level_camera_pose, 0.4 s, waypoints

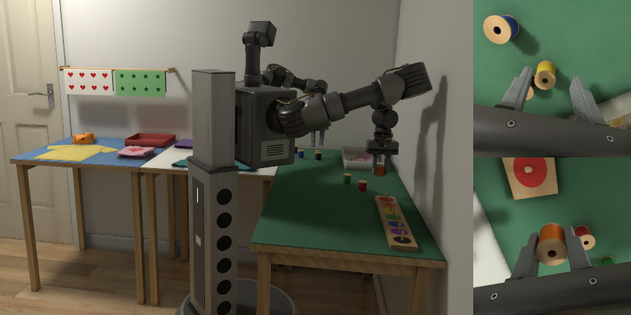R 553 472 1636, 0 100 0, -99 0 11, 31. L 419 498 2235, 0 100 0, 80 0 60, 49. Base. Camera 1332, 0 25 97, 100 -1 0
R638618659500600500401500511031 L605625809500600500580500560049 B500500500

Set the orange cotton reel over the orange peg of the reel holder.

R637622625500600499401500515022 L606626804500600500595500530049
